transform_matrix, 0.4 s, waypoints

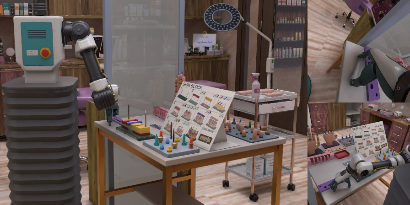R 338 -302 16, 0 0 -100, 100 7 0, 85, tips 15 -2 124, 24 97 127, 6 99 125, -10 40 62, -21 39 56. Base. Camera -2044 -404 588, 98 -6 -19, -6 -100 0
matrix: -0.067 0.998 0.003 0.338 0.998 0.067 -0.004 -0.302 -0.004 0.003 -1.000 0.016; gripper: 0.085; thumb: 0.015 -0.002 0.124; index: 0.024 0.097 0.127; middle: 0.006 0.099 0.125; ring: -0.010 0.040 0.062; little: -0.021 0.039 0.056
base: 0.000 0.000 0.000

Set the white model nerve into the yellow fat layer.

matrix: -0.067 0.998 0.000 0.336 0.998 0.067 -0.003 -0.302 -0.004 0.000 -1.000 0.038; gripper: 0.065; thumb: 0.016 0.014 0.125; index: 0.023 0.094 0.127; middle: 0.007 0.091 0.125; ring: -0.010 0.040 0.058; little: -0.020 0.040 0.054
